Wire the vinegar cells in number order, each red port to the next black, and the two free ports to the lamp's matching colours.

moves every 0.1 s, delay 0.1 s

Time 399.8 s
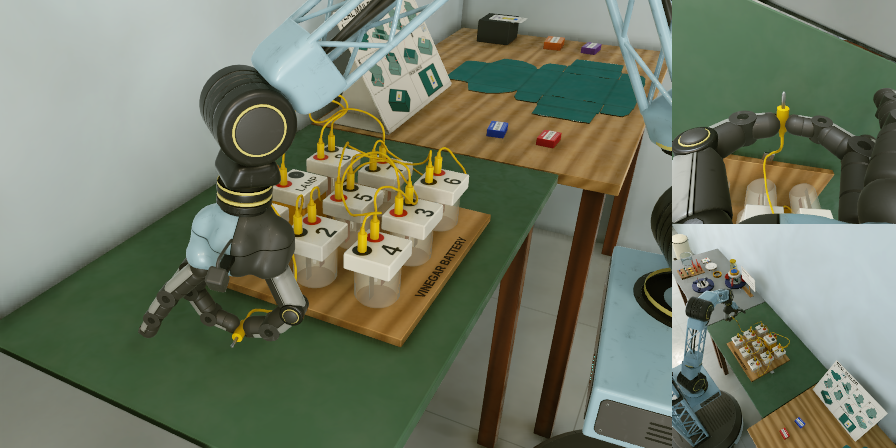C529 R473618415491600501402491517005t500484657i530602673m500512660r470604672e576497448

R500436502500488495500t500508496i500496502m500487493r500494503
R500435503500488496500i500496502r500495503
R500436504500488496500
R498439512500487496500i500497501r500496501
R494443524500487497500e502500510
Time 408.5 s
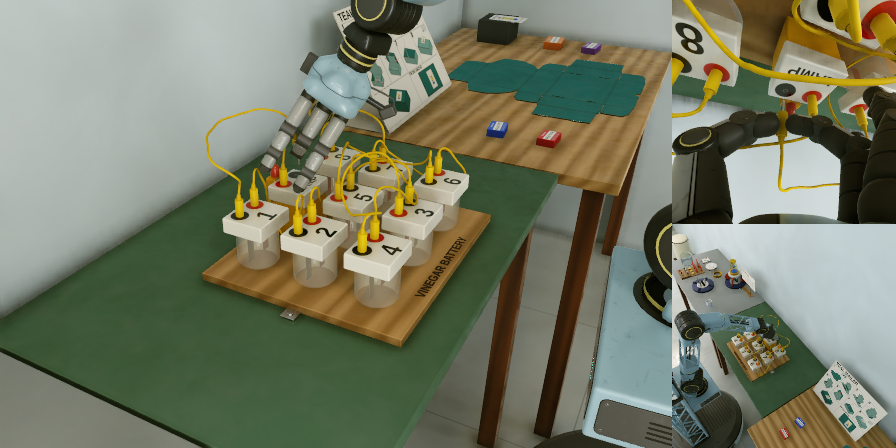C529 R487609516451587509481500402005t500484659i530594676m500512661r470594676e607489463

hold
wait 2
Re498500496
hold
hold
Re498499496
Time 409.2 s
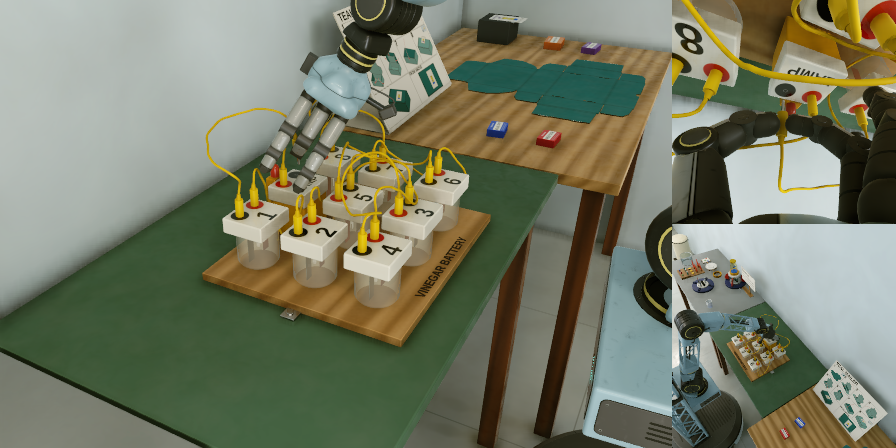C529 R486609516451587509481500402005t500484659i530594676m500512661r470594676e607489462

R500500500500500501500
R499504498501500503500
R500509500502500506500
R500512499502500507500
R500512499501500506500
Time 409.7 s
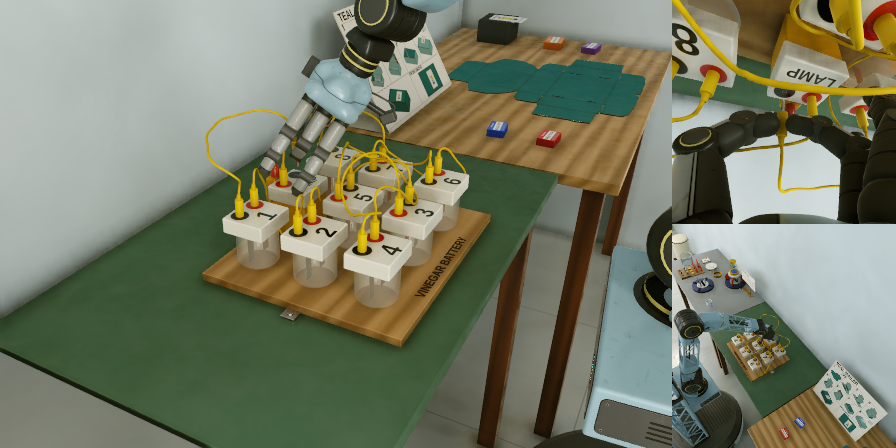C529 R486612516446584510481500402005t500484659i530594676m500512661r470594676e607489462

R501510500
R501508501500500501500
R500505500
hold
hold
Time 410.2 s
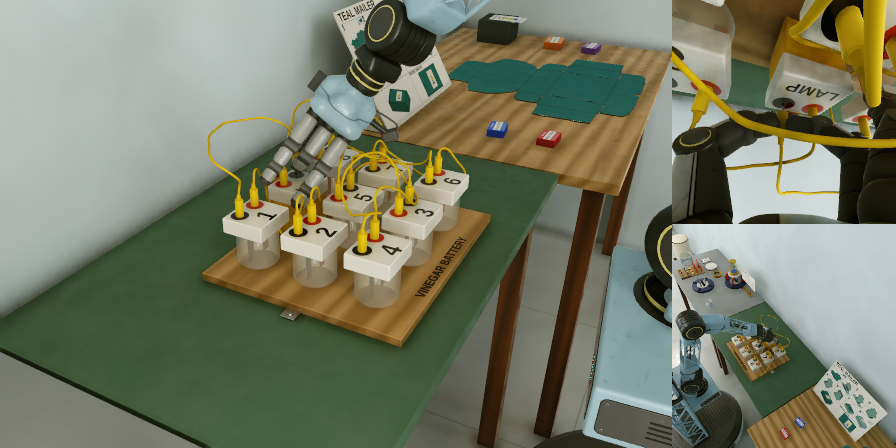C529 R486615516443581511481500402005t500484659i530594676m500512661r470594676e606489464

hold
R500501500t500512493i500502499m500482489r500502499
Rt500518488i500503499m500473481r500504498
R499503500t500521486i500502499m500469477r500502499
R499505500
R499507499500500500500i500499501m500468476r500499501
R499508499t500521485i500498501r500498501
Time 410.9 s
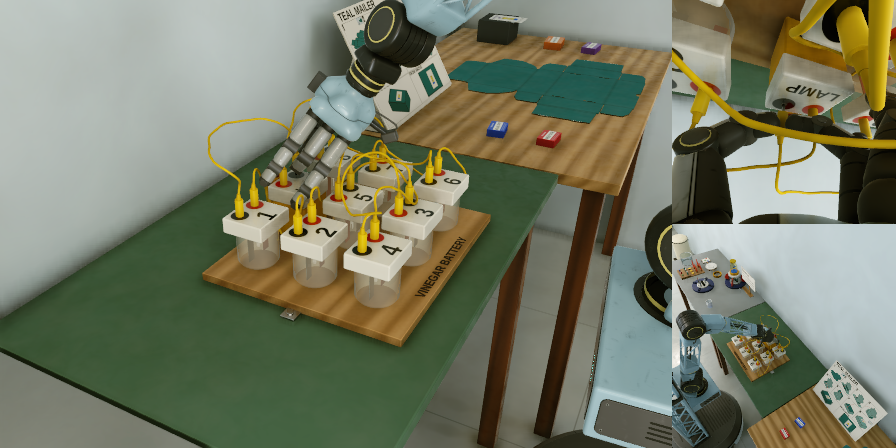C529 R486616516443581511481500402005t500484659i530596675m500512660r470596675e606489465

hold
hold
R499502500
hold
Rm500469477
R498500499499500497500t500516489i500508496m500476484r500508496
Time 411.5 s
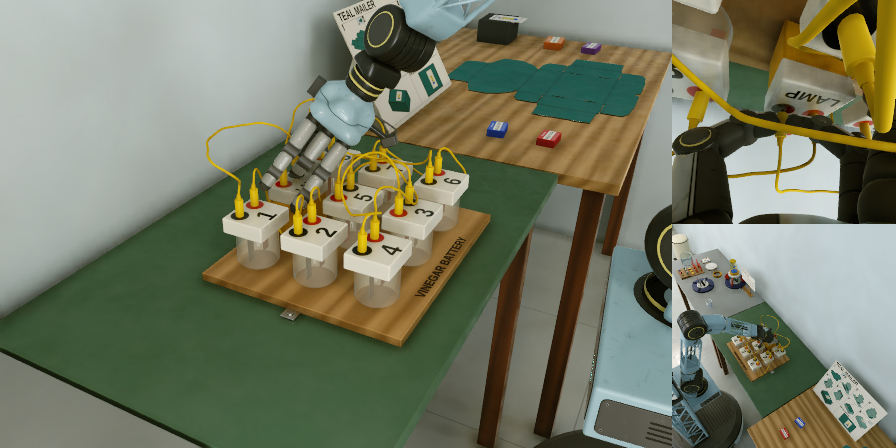C529 R486617515442581511481500402005t500484659i530594676m500511660r470595676e605489465

R497497499498500493500t500505495i500520489m500493494r500517491
R496493500497500488500t500497499i500519489m500506499r500522487
R495490501497500485500t500495499i500520487m500508499r500522485
R496489501497500483500t500495499i500515489m500509500r500515488
R496490502497500482500m500505501r500509492
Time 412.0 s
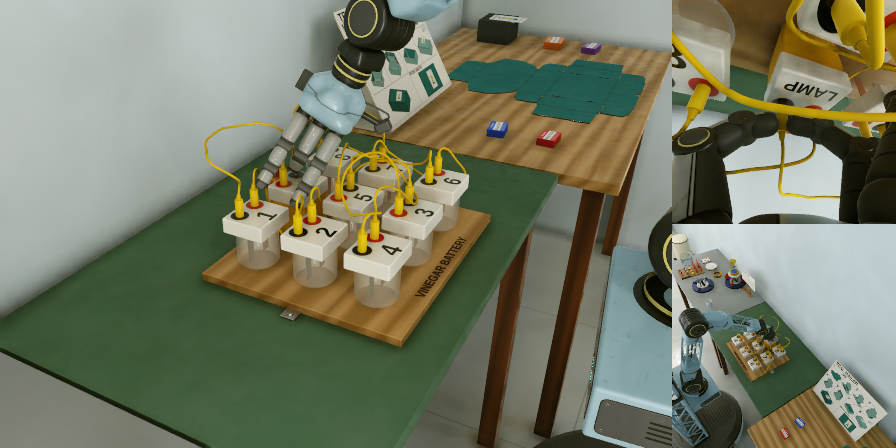C529 R485615515455589508481499402010t500482658i530614665m500514659r470615664e601490464

R497490502497500483500t500499500m500501501
R498493501498500488500i500502498
Rm500499500
hold
hold
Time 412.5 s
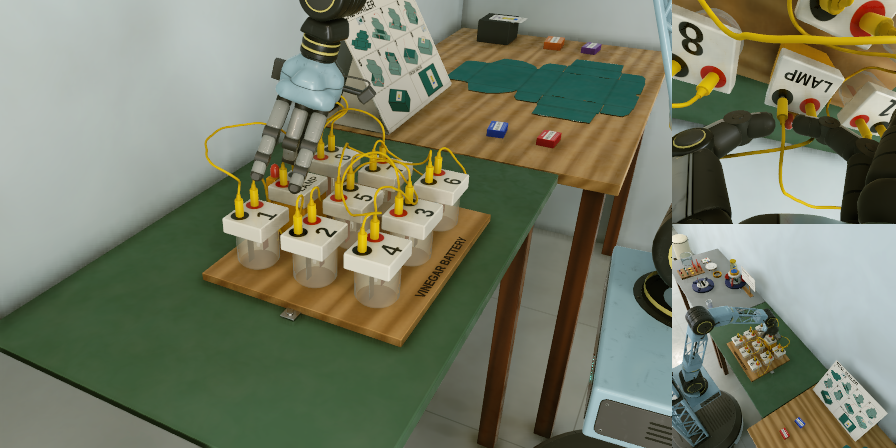C529 R484612516476597504481500402017t500479658i530623659m500519660r470624657e593492466

R500500501t500504500m500496500
R501499501t500505500m500495500
R501499501m500495500
Rt500504500m500495500
Rt500504500m500495500
Rt500504500m500495500
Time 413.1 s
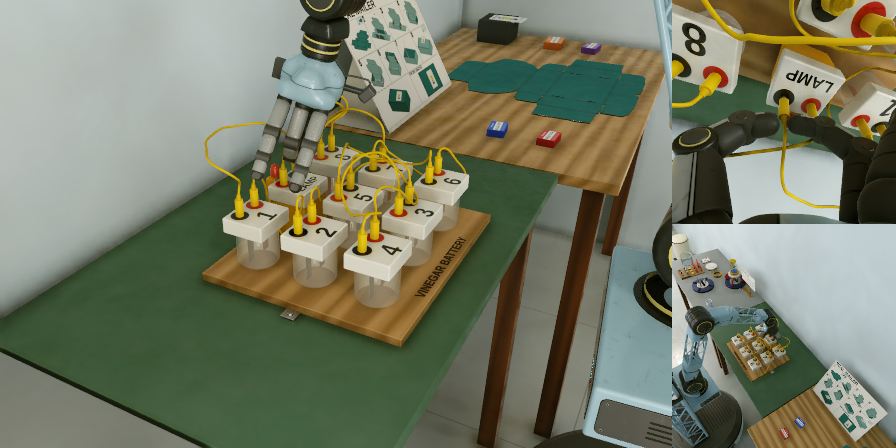C529 R485612516476597504481500402006t500484658i530623659m500513660r470624657e593492466

Rt500504500m500495500
R500501500t500504500m500495500
R500503500t500500499m500498499
R499507500t500503497i500501499m500494496r500499502
R499510500t500504497i500499500m500493496r500498502
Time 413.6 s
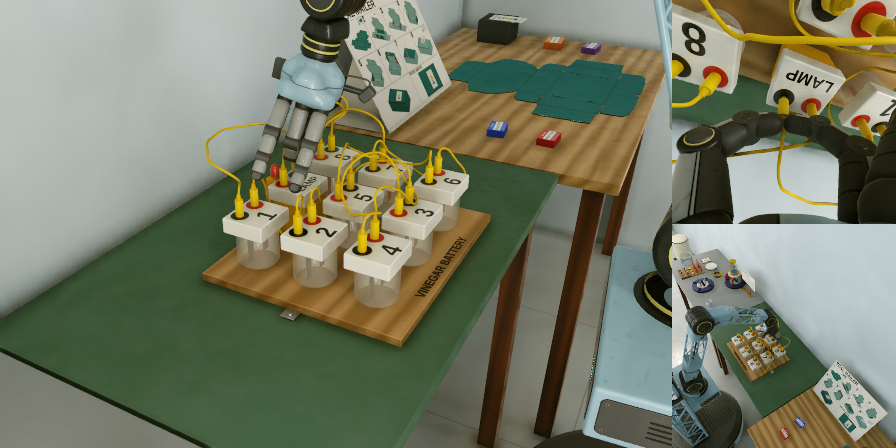C529 R485612516476597504481500402000t500486658i530623659m500510661r470624657e593492466

R499512500i500499501m500492497r500496504
R499513501t500505499i500499501m500491497r500493506
R499515501t500506499m500490497r500493506
R499516500t500506498i500499500m500490496
R499515500
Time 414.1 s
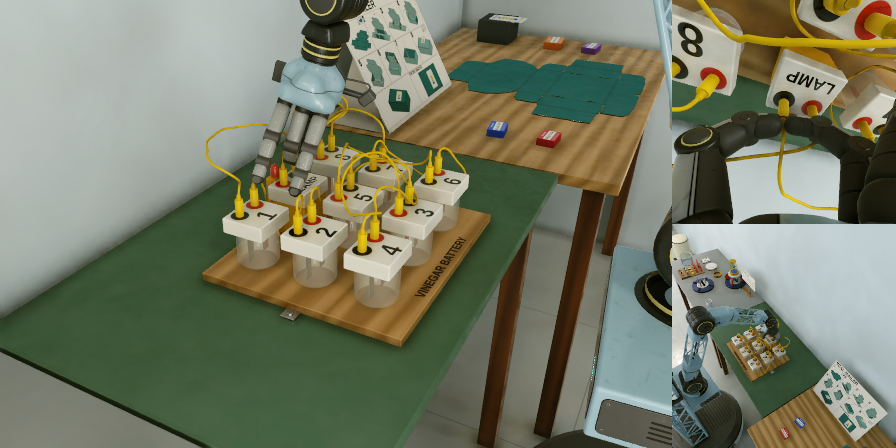C529 R485614516476597504481500402001t500486657i530619662m500510659r470620661e592493467

Rt500507498i500499501m500488496r500495504
Ri500495504m500487495
hold
Ri500496502r500495504
R498509501t500500505i500502498m500498504r500497502
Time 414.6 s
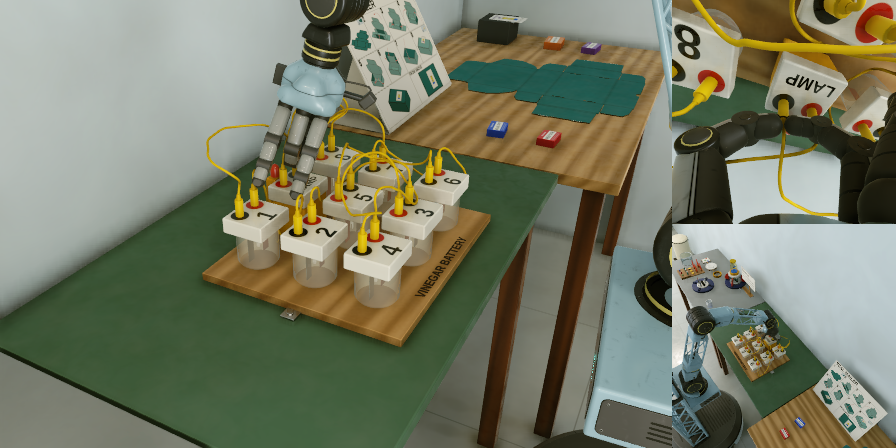C529 R485614516476597504482500402001t500486656i530613666m500511658r470620661e592493467

R498507501t500476517i500508494m500523516r500502498
R498506501t500462519i500510492m500538518r500505496
R498506501t500453518i500508494m500543516r500506495
R498500500t500469507m500539509r500504496
R496499497t500485502i500504496m500539505r500501499
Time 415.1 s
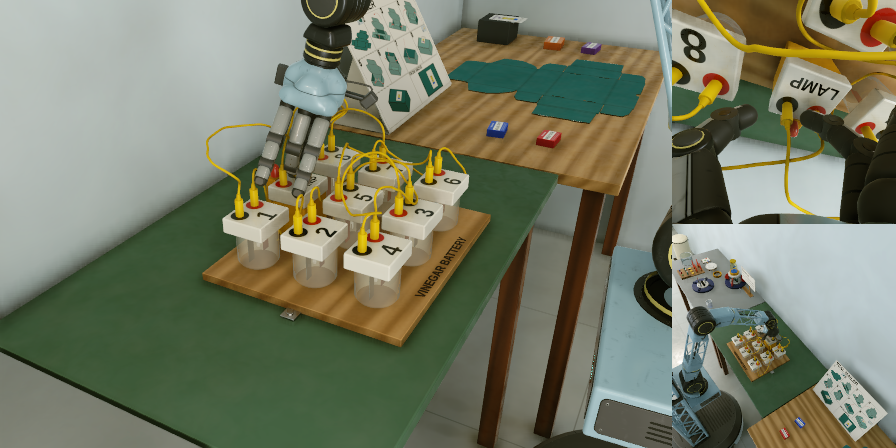C529 R486615517476597504482499402065t500446677i530623659m500535675r470625657e592493467

R495496497i500502498m500537503
R494493496m500538501
R496485496m500539498
R500477501m500521497
R508472516m500491500
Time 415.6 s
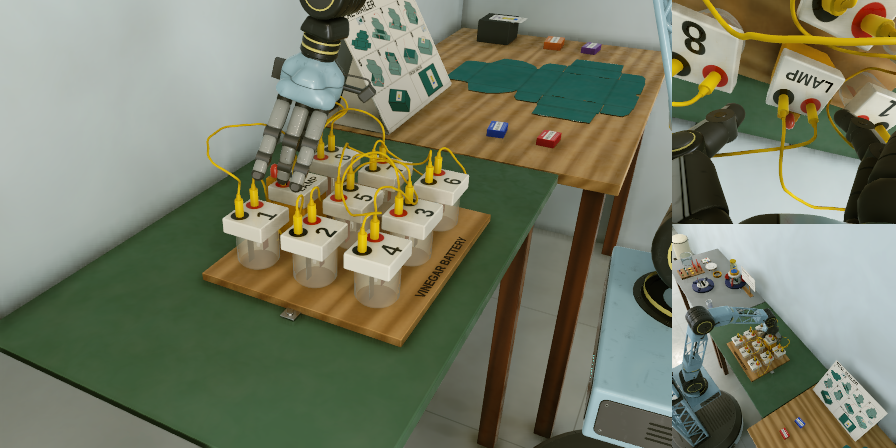C529 R485609517476597504482500402110t500443676i530625656m500575677r470625656e594492466

R509469525500501499500m500482501
R506464523499501496500m500483501
R504459516498500493500m500490500
R505458515498500491500
R510461521498500490500
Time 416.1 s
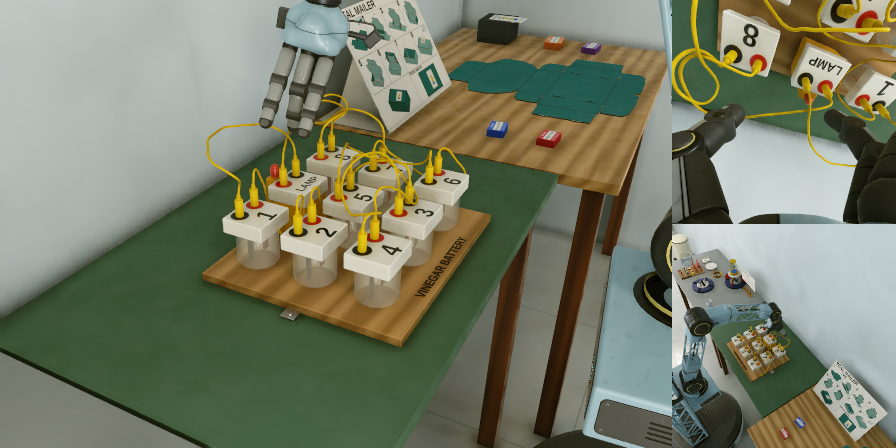C529 R488592526483598503481500402091t500443676i530625656m500557678r470625656e596491466

R515467530499500491500
R518473536499500493500e490505511
R521476539499500494500
R520478538499500494500
R518483534499500495500
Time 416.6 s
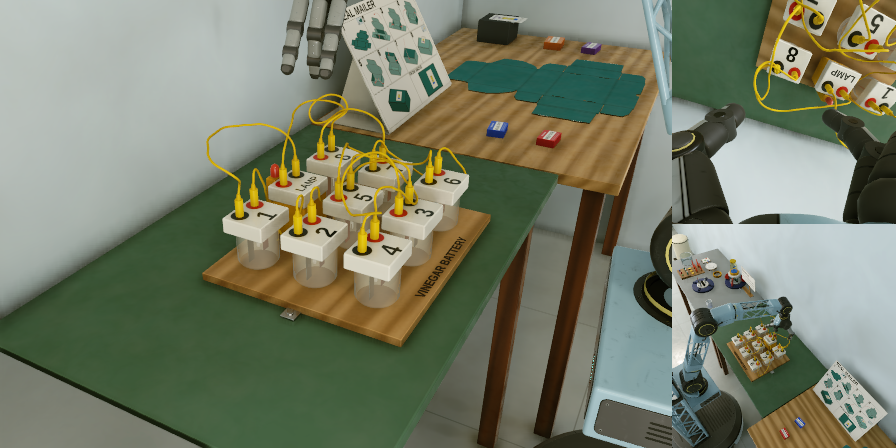C529 R499574545497600500481500402090t500443676i530625656m500556678r470625656e591494473

R513487526499500496500
R508493514
hold
hold
hold
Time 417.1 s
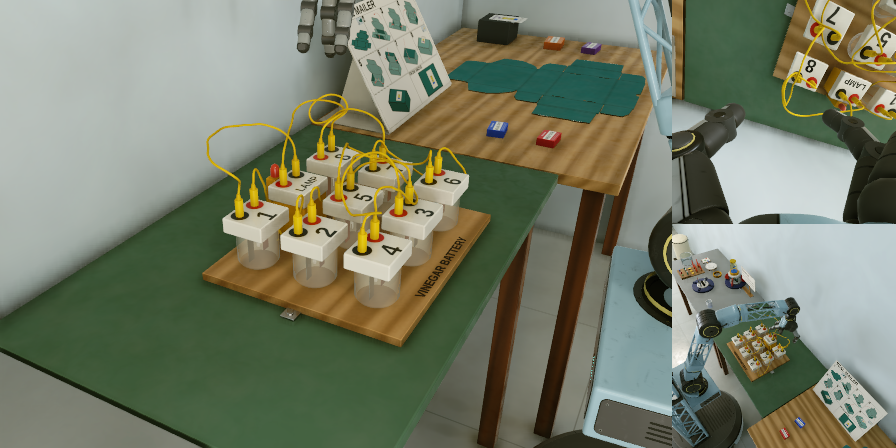C529 R502571552500600499481499402090t500443676i530625656m500556678r470625656e590496477

R503500498501508501500t500497500m500498500
R507500495501517501500t500501500m500494500
R512500491501528501500t500505500m500491500
R514502489501535502500t500509499m500489495
R516502487501539502500t500510497m500489490
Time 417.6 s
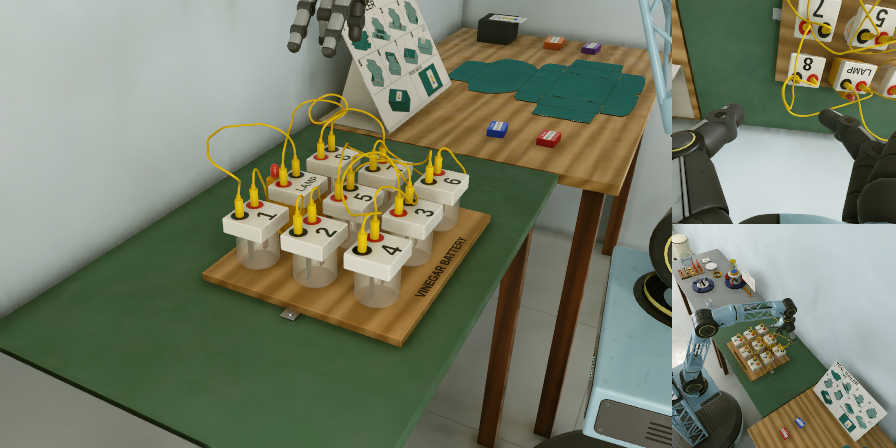C529 R505571549499600501453500412082t500444676i530625656m500549678r470625656e593494473

R517502487501540502500t500511493m500489486
R517502487501540501500t500511488m500490487
R517502487502540501500t500511484m500490491
R517502488502540501500t500511488m500490496
R516502488502539501500t500509492m500490498
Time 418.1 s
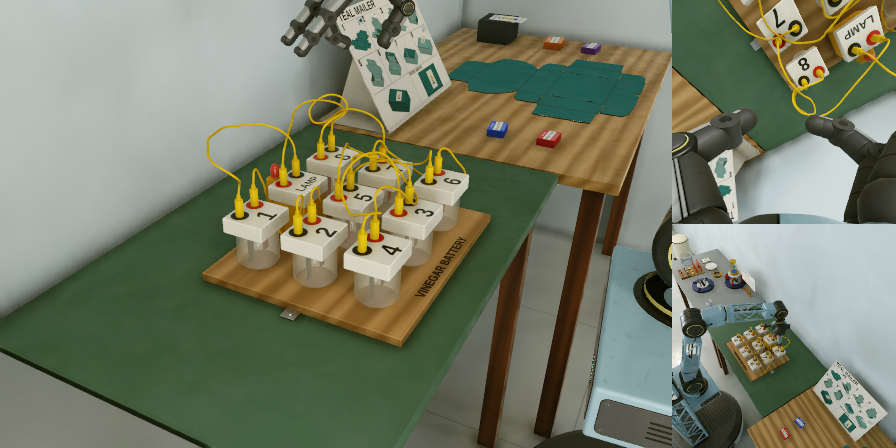C529 R514572543498600506406500466048t500461663i530625656m500532661r470625656e602490464

R516501488502538500500t500506497m500494500
R516501488502538499500t500504499m500495500
R515502488502538499500t500503501m500495500
R516502488501538499500t500504501
R516502488501539499500t500504501
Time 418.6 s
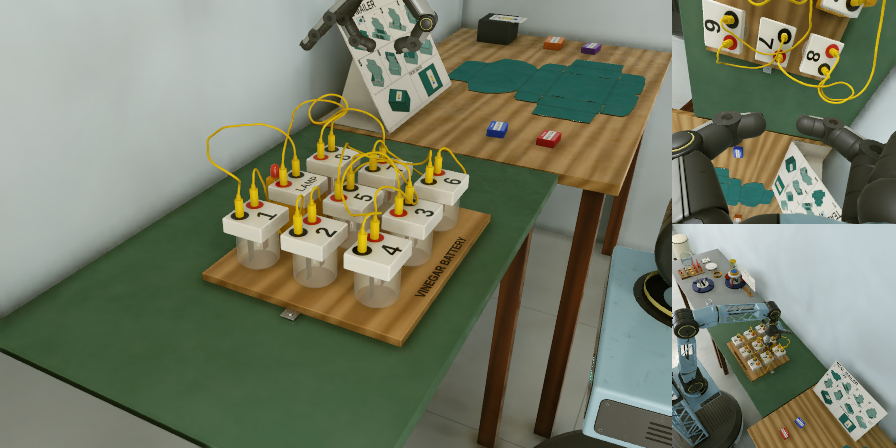C529 R523573537503599510406500534029t500470657i530625656m500522660r470625656e608488458

R516502489502540498500t500506501
R516502488502540498500
R517502488501540498500t500505500
R517503489501540498500t500501499i500499501m500496499r500499501
R516505489500540497500t500499500m500500501
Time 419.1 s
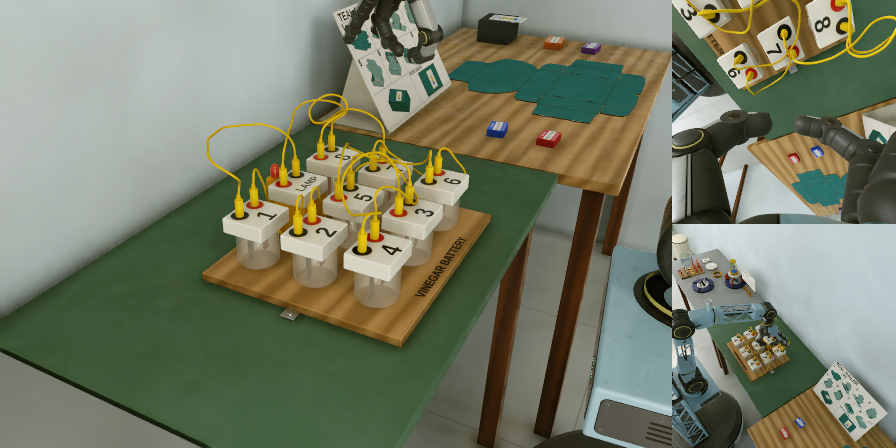C529 R533575530513599507460499591020t500476658i530625657m500520660r470625657e613487455

R515506489500540497500t500499500m500499500
R516508490500540497500t500502500m500502500
R515511490499540497500m500501500
R514514491499541498500
R513518492499541498500
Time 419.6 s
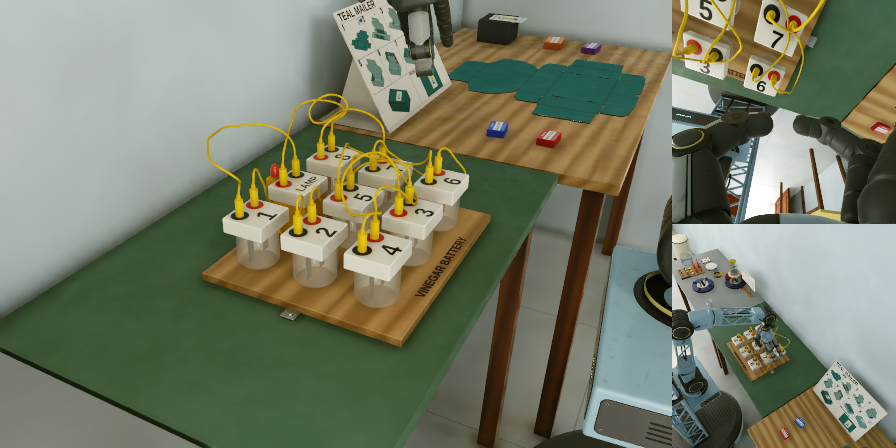C529 R541580525518598494532500595019t500477658i530624657m500520660r470624657e614487455

R512522493498540498500
R509531495498540498500
R506540497498539498500
R504540498498533498500i500500499
R502534499499525499500
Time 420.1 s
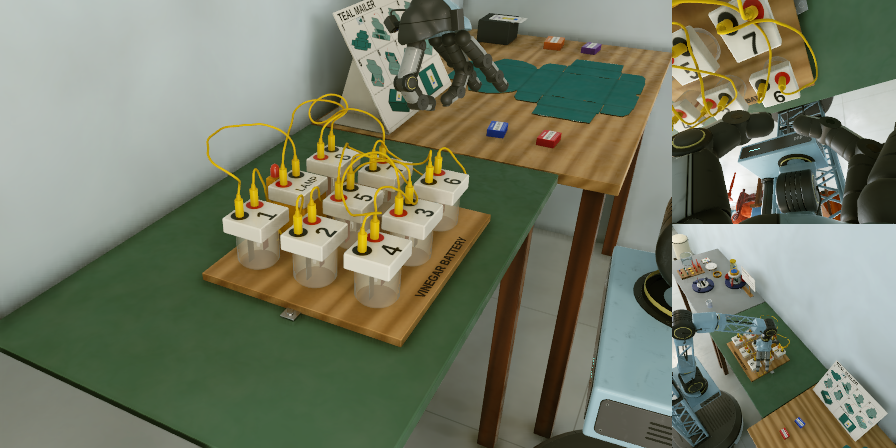C529 R545597522513597480585500552019t500478658i530624658m500520660r470624657e611487458

R501521500500515500500i500501499
R501508500500506500500
hold
hold
R500504499m500499500
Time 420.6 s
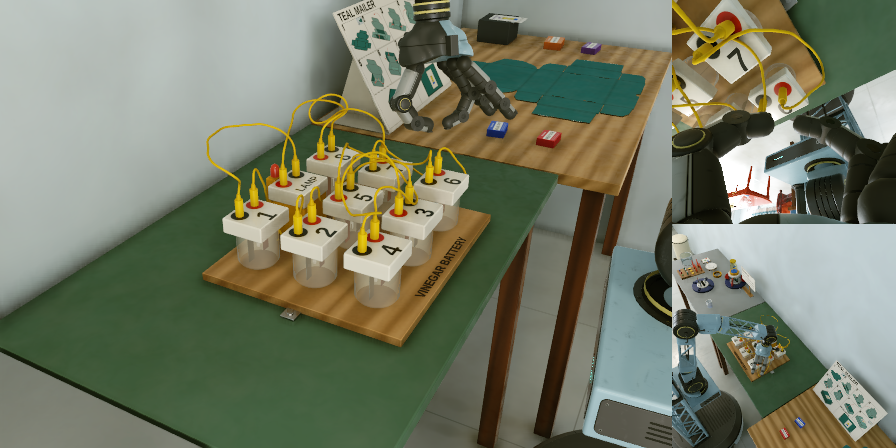C529 R545602522510597478592499540019t500478658i530625656m500520660r470624657e609488459

R501510497t500501499i500499501m500498499
R501513496t500504498i500495504m500493497r500497502
R501513497t500501500i500500501m500499500r500500499
R501513497t500504499i500497503m500495498r500497502
R502513497t500500501i500503498m500503502r500503498
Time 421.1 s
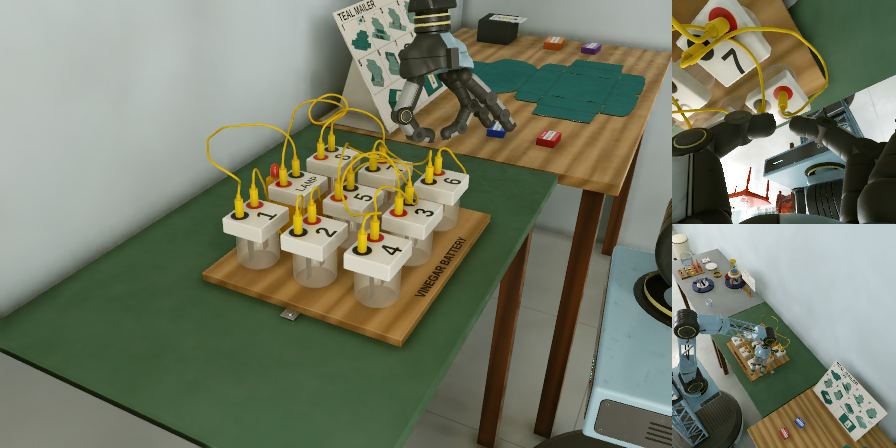C529 R546608520510597478592499540013t500480657i530623658m500516659r470622658e608488460

R502513496
R501512496
R500507498
Rm500503502
hold
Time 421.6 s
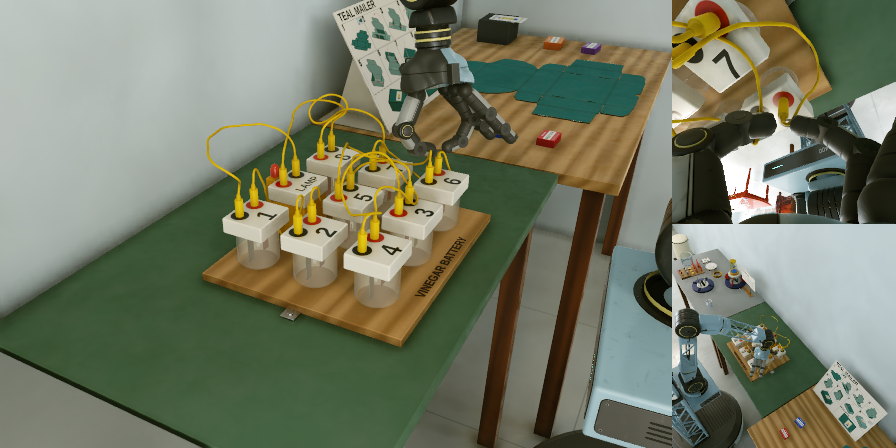C529 R546613519510597478592499540013t500480657i530625657m500517658r470625657e607488460

hold
R500502500t500503501m500499502
Rt500505500m500497501
Rt500505500
Rt500505500m500497501
Rt500504500m500497501
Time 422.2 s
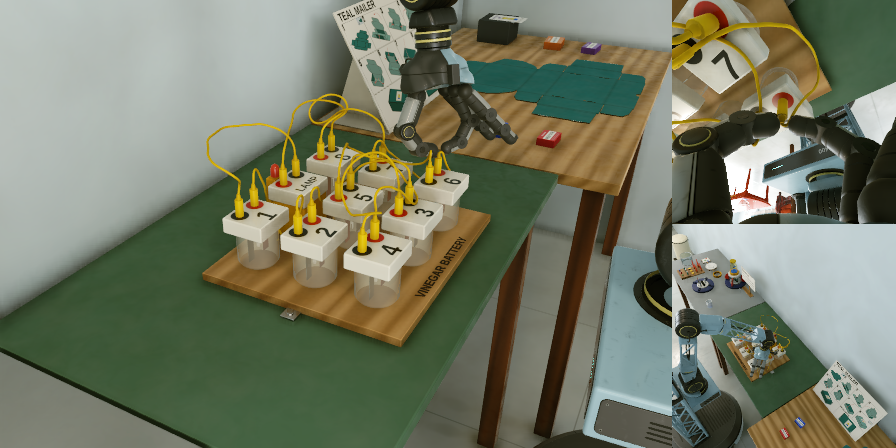C529 R546613519510597478592499540007t500484658i530625657m500514659r470625657e607488460

Rt500499500m500497501
Rt500502498i500499501m500496498
Ri500498502m500496498r500498502
R500503500t500503498i500497503r500497503
R501506499
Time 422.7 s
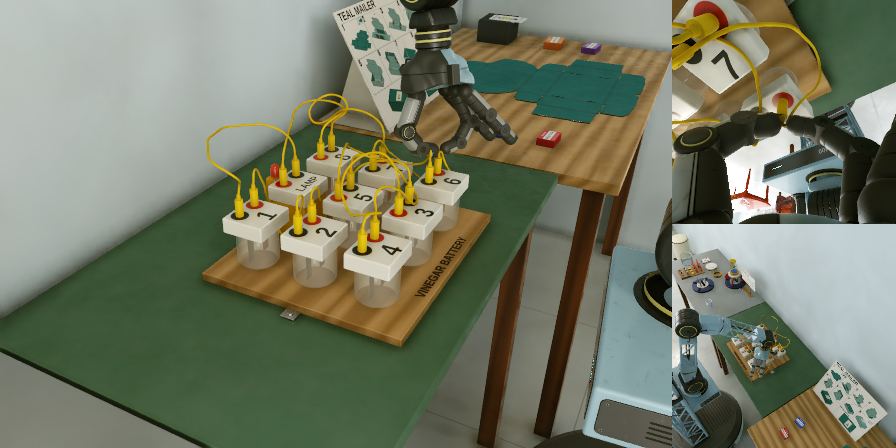C529 R546613519510597478592499540005t500485657i530624658m500513659r470624657e607488460

R501509499i500497502r500497502
R501511499i500498502m500495499r500498502
R500511499t500503500i500498502r500498502
Ri500496503m500494499r500495504
Rt500504501i500498502m500493499r500498502
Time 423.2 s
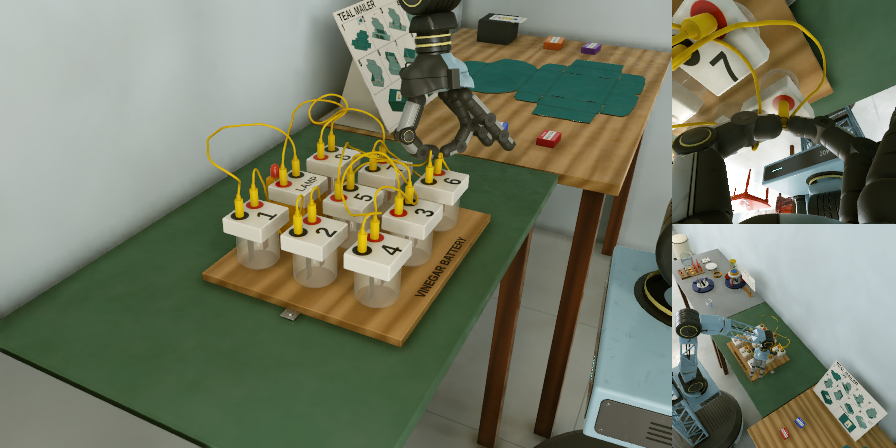C529 R546615519510597478592500540004t500486654i530620661m500513657r470620661e606488460

hold
Rm500492498r500502498
Rt500502502m500495501r500503498
R501507500t500486514i500504496m500512512r500505496
R502505500t500467520i500505496m500528517r500509492
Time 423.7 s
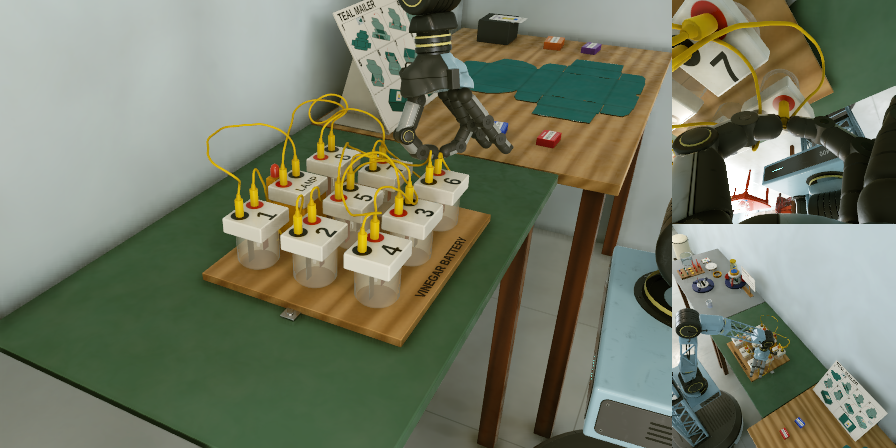C529 R546614519510597478592500540005t500486655i530618663m500514658r470618663e606488460

R501505499t500459520m500537518r500506495
R501506498t500457515m500539511r500504496
R500498500t500468504i500505496m500521505
R500495501t500478500i500504496m500509502
R499495501t500489497
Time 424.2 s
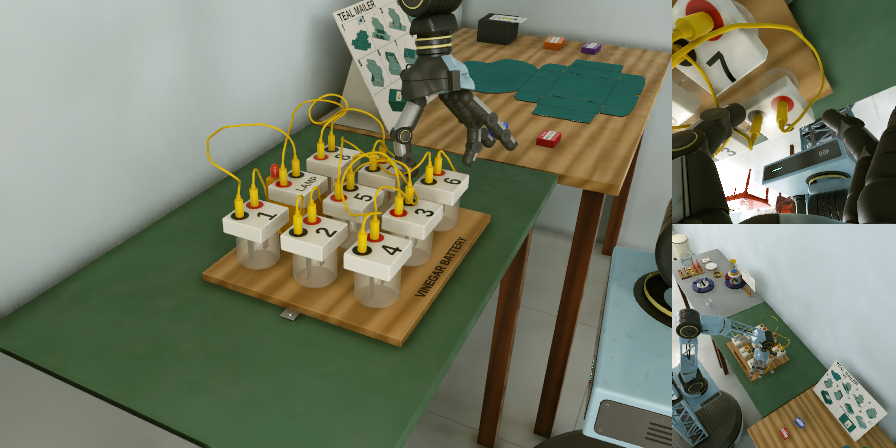C529 R546615519510597478592500540098t500436677i530623659m500557678r470624657e606488460

R499491501t500497496m500499500
R499484503t500502498m500499500
R498474504501500501500t500504499
R498464504502500501500t500505500
R500458503503500501500t500506502
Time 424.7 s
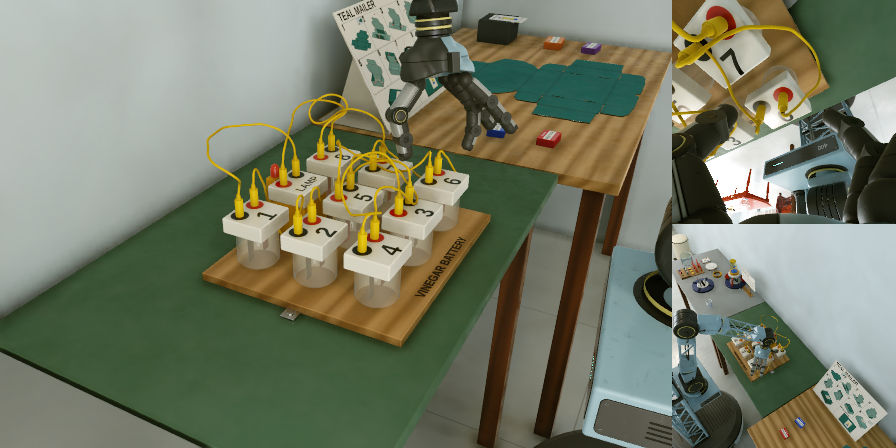C529 R546606520509597479592500540097t500436673i530624657m500556678r470625657e609488459

R501456504505500502500t500506503
R505458509505500502500
R510461516505500502500
R514467525505500502500
R518472532505500501500
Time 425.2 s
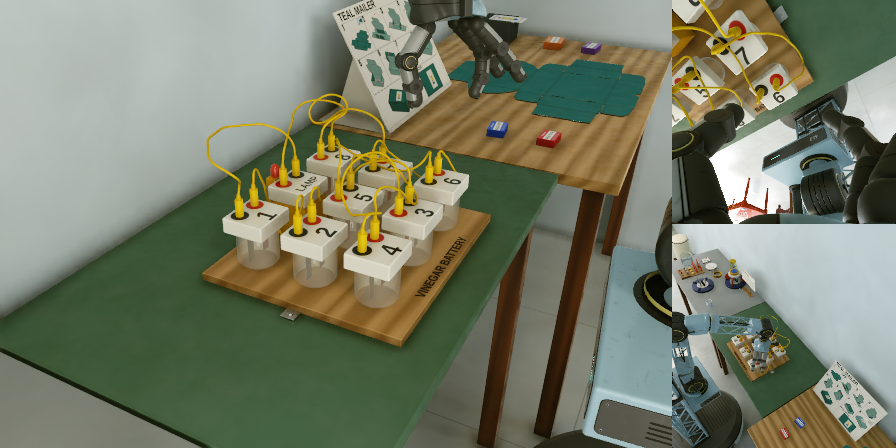C529 R549583527505599489592500540091t500442676i530624657m500556678r470625657e621486452

R520476536504500501500
R520479538503500501500
R519481534503500501500
R516484528503500501500
R510490518503500500500
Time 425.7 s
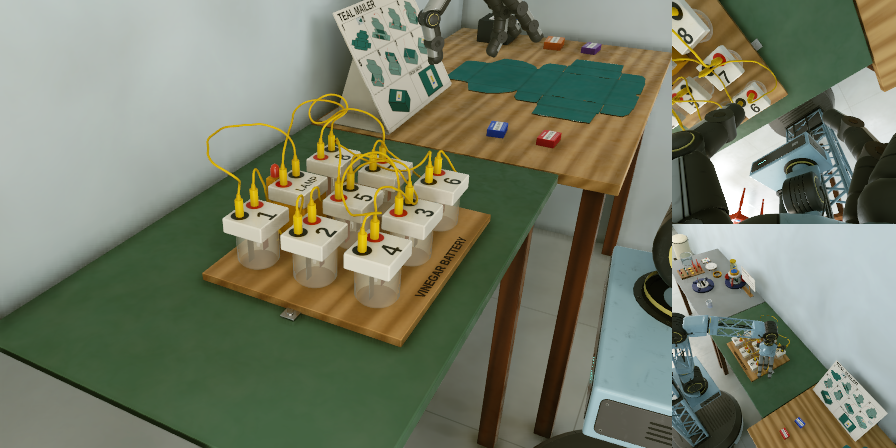C529 R559572545503600494592500540091t500442676i530624657m500556678r470625657e621486454

R505495508
hold
hold
hold
R499501500
hold
